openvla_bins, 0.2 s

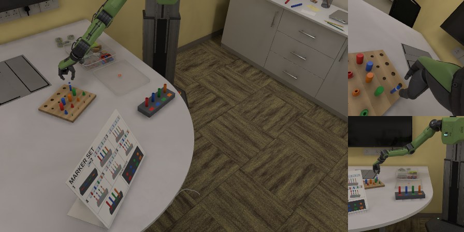R -609 -218 1775, -8 71 70, -99 4 -15, 18, tips 15 24 125, 15 71 125, 6 43 74, -10 40 66. Base. Camera 1247, 8 -71 -70

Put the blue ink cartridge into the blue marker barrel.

129 128 127 128 128 128 49 128 128 128 128 128 128 128 128 128 128 128 128 129 128 128
